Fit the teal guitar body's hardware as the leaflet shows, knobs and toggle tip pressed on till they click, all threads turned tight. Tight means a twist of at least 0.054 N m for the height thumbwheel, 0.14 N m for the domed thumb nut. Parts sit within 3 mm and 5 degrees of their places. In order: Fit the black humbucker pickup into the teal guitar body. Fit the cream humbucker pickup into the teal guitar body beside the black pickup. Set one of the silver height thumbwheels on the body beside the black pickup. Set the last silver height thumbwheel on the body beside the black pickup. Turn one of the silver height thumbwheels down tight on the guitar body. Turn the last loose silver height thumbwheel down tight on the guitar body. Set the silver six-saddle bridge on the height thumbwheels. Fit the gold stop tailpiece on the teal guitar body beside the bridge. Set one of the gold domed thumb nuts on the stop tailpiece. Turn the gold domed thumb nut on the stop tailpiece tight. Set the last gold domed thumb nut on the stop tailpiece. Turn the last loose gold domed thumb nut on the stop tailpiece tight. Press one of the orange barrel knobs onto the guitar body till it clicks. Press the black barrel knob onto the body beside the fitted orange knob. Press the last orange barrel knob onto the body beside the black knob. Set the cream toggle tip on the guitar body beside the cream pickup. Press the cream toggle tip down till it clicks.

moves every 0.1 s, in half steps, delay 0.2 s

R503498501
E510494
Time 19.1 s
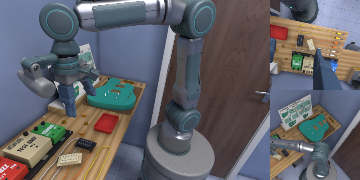C528 R457576336500600500466500406090e543502374

E535478
E564459
E585446
E584447
E560462
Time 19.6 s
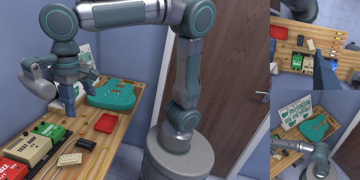C528 R457576336500600500466501406090e543502374

hold
hold
hold
hold
hold
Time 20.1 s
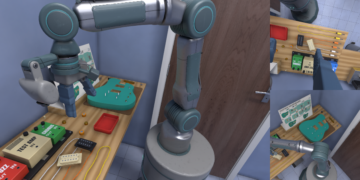C528 R457576336500600500466501406090e543502374

hold
R502516510498500505464
R499538520498498511500
R497564533497496516500
R495580540496496518500
R492600549496496520500
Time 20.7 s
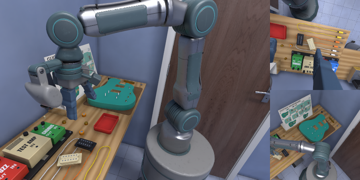C528 R456581338496600499467498406082e545501375

R489612554496496520500
R489618556499496517500
R491618556500496513500
R493608552503496510500
R496594547504496505500
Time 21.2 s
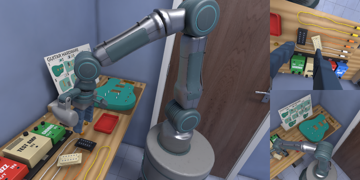C528 R454608350481598496471491405054e548501378

R496570537503496503500
R497552526
R500532515
R502520506
R502506499501500502500
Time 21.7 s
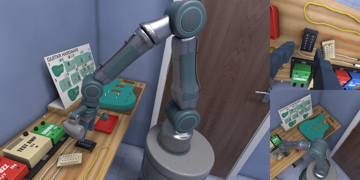C528 R452628360478598496475491404054e538503377

hold
hold
R502498501
hold
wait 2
R504496501
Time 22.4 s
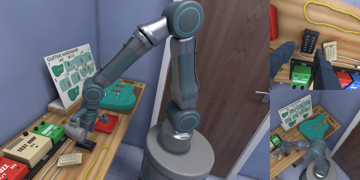C528 R452630360478597497475491404054e536503377

hold
hold
R502496501
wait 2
R501512502
R500526500
R500540500502502499500
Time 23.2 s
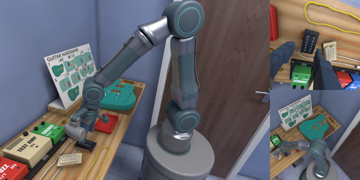C528 R452630360477597497475491404054e536503377

R500542500
R502534499
R502522499
R502510501
hold
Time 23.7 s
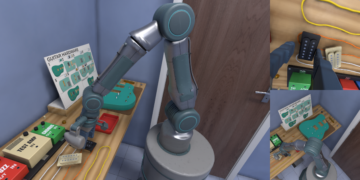C528 R452639360478598498474492404054e529505375

hold
hold
R502502501500500500460
R502500501500500500460
R502500501500500500460
R502500501500500500460
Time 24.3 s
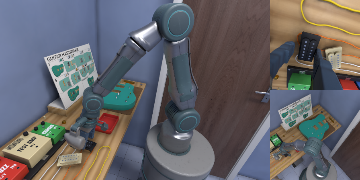C528 R452640360478597497474491404054e529506375

R502500501500500500490
R502500501500500500490
R502500501500500500490
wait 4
R503482503
R505462509
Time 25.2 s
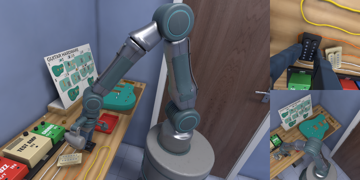C528 R452640360478597497474491404035e529506375

R507446531503500503500
R512442557
R518444591505500505500
R520448613507502504500
R523452626509502504500
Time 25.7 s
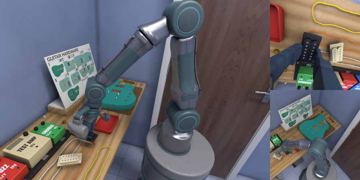C528 R453630367476597498474492404035e537503378

R523454631509502504500
R523454633507502504500
R523452631507502502500
R523450631506502500500
R523450631
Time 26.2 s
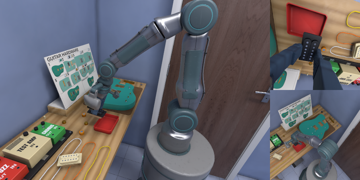C528 R458618399473596503473495404035e551500384

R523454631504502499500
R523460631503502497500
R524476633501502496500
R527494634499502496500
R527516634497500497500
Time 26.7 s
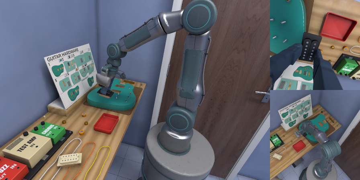C528 R464607435474596504472497404035e553500388

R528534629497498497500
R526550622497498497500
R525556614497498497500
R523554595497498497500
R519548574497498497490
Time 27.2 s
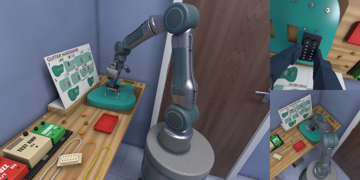C528 R470617466476597499474493404028e541505406

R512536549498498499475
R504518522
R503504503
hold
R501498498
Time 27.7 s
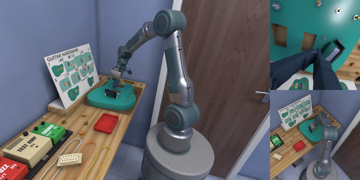C528 R473624477477597496475491404000e537509416

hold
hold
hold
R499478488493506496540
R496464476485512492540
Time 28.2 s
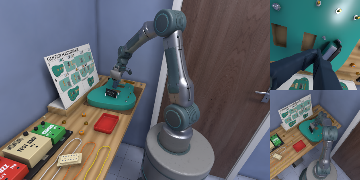C528 R473624477477597497475491404000e537509416

R487466456477520486540
R483482440473522481540
R481494441476520481520
R485498452481516486500
R491498471
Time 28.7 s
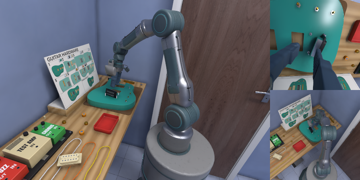C528 R470619468487598484460480410044e534509416

R498498487495504498500
hold
R502498499500500500500
hold
R500504496
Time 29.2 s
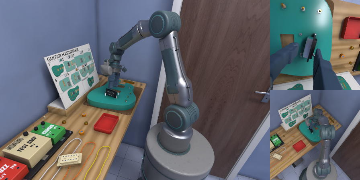C528 R468619464490597478454476415044e532510416

R499516494
R498528492
R498530492
R497530490
R497528490
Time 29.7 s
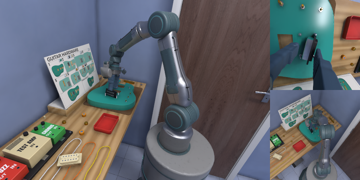C528 R468623463490597478454476414044e530511417

R498522492
hold
R503498496501500502500
hold
hold
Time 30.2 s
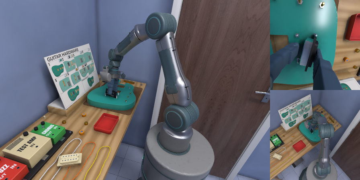C528 R467629462490597478454476414044e528512419

hold
hold
R498498496
hold
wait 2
R501498497500500500460
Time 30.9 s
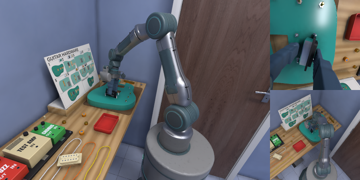C528 R467629462490597478454476414044e529512418

R501498497500500500460
R501498497500500500460
R503496496500500500460
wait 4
R502478499
R502460499
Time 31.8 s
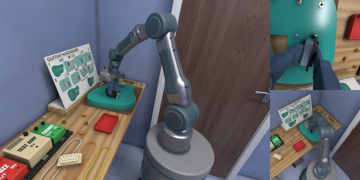C528 R467629462490597478454476414030e529512418

R501450497498498501500
R498456492492496502500
R496470484482494504500
R497484475471490509500
R498494463462488513500
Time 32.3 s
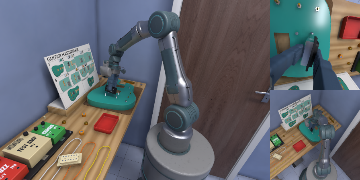C528 R467620461490596475456473414030e531511416

R497494458455486517500
R497492454452484519500
R497492456452484519500
R498492459454488521500
R498496463460490519500
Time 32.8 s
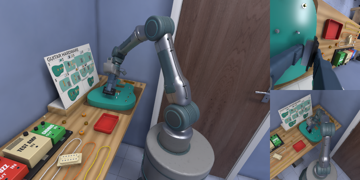C528 R466619452483579441471439426030e528515425

R500512473467492516500
R500528484474494512500
R501534494483496507500
R501528496493498503500
R501514496
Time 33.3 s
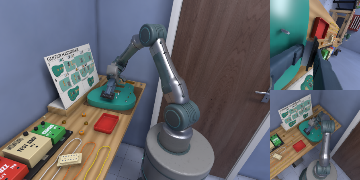C528 R465622445479555419486416447030e523525437

R501504496500500500500
hold
hold
hold
R502494498500500500510
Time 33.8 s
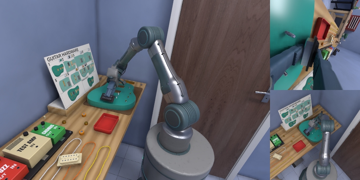C528 R465626445479553418487415449030e521528440

R502490498500500500505
hold
hold
R501498504
R503496508
R504496511
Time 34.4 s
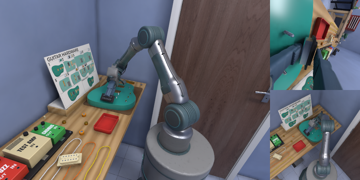C528 R465625445479553418487415449035e522528440

R506496509
R506498509
R506498511
R504498511
R504496511
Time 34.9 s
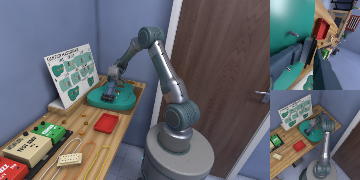C528 R466624448479553418487415449036e522529442

R504496509
R504496509
hold
hold
hold
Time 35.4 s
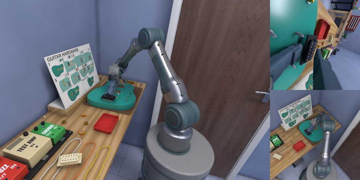C528 R467624451479553418487415449035e522530443

R502480500512502500500
R502464502524502498500
R502460498536504497500
R500474490544506496500
R497484484556508495500
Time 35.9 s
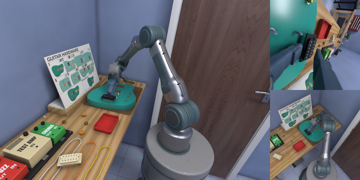C528 R467621452478559422486419443035e524525439

R496490480567508496500
R495492479571510496500
R495492481571510495500
R496492485561508497500
R497492488548506500500
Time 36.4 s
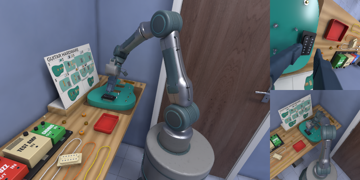C528 R466617449477592467478462410035e537506408

R498500494529504500500
R499506496516502500500
R499508498
hold
hold
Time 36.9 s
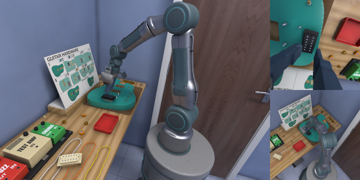C528 R465617447478597497475491404035e542503399

hold
hold
hold
R502498499500500500518
hold
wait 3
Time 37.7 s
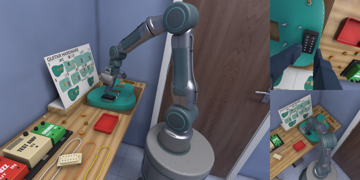C528 R465618447478597497475492404040e542503398

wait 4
R504498499
hold
hold
hold
R499522498500502500500
